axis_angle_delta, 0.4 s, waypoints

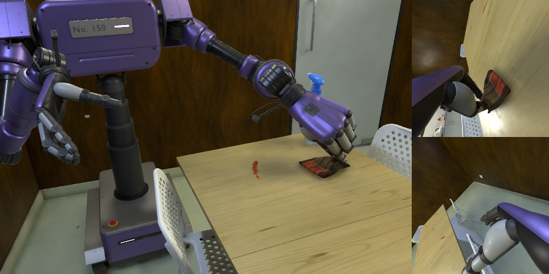R 757 -70 977, 55 74 -39, 64 -68 -37, 168, tips 26 -19 216, 37 182 218, 7 183 219, -22 184 213, -49 181 180. L 891 686 783, 0 61 -79, -100 -3 -2, 0, tips 27 -66 218, 30 -95 221, 11 -76 117, -17 -71 105, -37 -70 95. Camera 1632 -2 1272, -88 26 -40, 31 95 -6

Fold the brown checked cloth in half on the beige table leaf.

right position: 0.0 0.0 0.0; rotation: 0.34 -0.68 -0.65 0.1; thumb: 0.0 0.0 0.0; index: 0.0 0.0 0.0; middle: 0.0 0.0 0.0; ring: 0.0 0.0 0.0; little: 0.0 0.0 0.0
left position: 0.0 0.0 0.3; thumb: 0.3 -3.7 -1.5; index: 0.6 3.9 -1.7; middle: 0.0 -0.2 -0.6; ring: -0.1 -0.2 -0.6; little: 0.0 -0.1 -0.5
